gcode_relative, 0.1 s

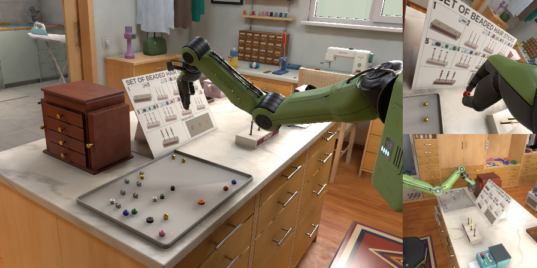R 536 -583 202, -9 -3 -100, 33 -94 0, 3, tips 15 34 124, 16 60 125, 7 44 64, -10 42 57. Base. Camera 462 592 551, 1 -93 -36, -100 -3 4

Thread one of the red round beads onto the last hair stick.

G91 G1 X-0.4 Y-0.2 Z-0.2 A0.0 B0.0 C0.0 S0.0
M100 (base) 0.0 0.0 -3.0
